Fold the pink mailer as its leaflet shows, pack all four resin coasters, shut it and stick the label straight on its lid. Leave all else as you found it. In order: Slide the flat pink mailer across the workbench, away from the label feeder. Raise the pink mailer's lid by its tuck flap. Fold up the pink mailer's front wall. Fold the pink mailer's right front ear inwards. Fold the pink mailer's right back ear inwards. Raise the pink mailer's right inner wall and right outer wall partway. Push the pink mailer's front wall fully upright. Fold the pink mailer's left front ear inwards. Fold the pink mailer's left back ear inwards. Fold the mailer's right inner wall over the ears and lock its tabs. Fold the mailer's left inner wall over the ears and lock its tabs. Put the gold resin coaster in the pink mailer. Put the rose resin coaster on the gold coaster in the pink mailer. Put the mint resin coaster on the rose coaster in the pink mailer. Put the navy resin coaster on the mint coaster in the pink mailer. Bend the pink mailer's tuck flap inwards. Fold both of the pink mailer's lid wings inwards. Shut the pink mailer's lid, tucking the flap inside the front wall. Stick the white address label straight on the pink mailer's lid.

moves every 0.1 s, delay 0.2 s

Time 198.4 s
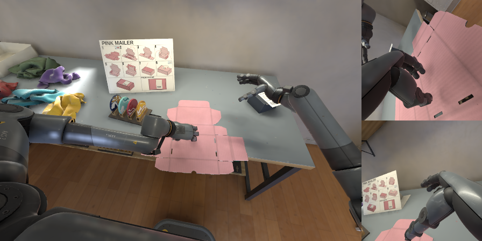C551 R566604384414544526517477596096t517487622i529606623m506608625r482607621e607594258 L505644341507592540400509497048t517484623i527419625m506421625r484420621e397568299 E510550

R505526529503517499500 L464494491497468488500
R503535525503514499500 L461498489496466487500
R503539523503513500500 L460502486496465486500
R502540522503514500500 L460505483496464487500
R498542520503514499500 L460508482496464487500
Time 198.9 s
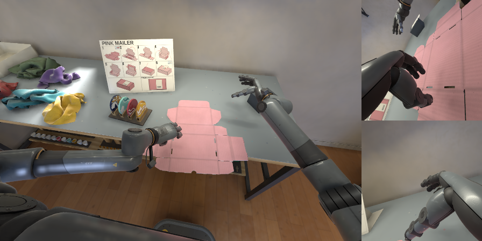C551 R571617402428543554548475584096t517487622i529606623m506608625r482607621e596600266 L486640337504593535420525445050t516486623i527420625m506420625r484420621e384578276 E510550

R495540516503512499500 L461508482497466487500
R495526509502507500500 L467507485497472490500
L477505489498480494500
L489503493499490497500
hold
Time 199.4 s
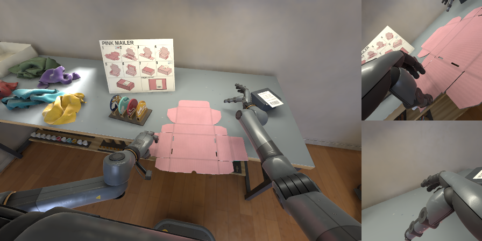C551 R571635412440540570563470571096t517487622i529606623m506608625r482607621e575605274 L466643328506595531474531408050t516486623i527420625m506420625r484420621e380583251 E510550

hold
hold
hold
L500500500
L500504501
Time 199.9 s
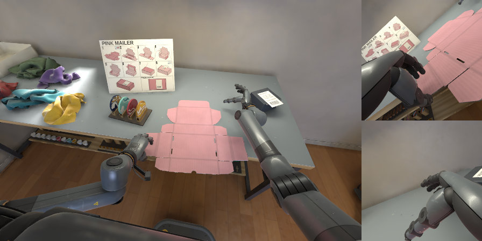C551 R571635412441540570564470571096t517487622i529606623m506608625r482607621e574606275 L463644327505595530483531406050t516486623i527420625m506420625r484420621e379584248 E510550

L500509503
L500511503
L501510504e503505503
L500506508e502503506
L499502512e502503507
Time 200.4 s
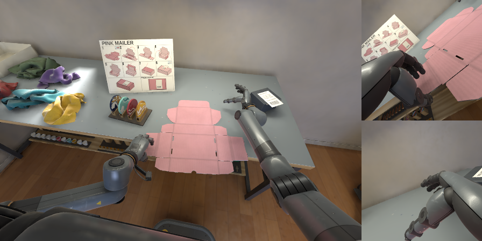C551 R571636412441540570564470571096t517487622i529606623m506608625r482607621e574606275 L462648328505595530483531406050t516486623i527420625m506420625r484420621e380586248 E510550

L499500514e502502508
L500499515e502502509
L500499515e502502509
L499498513
L499491507
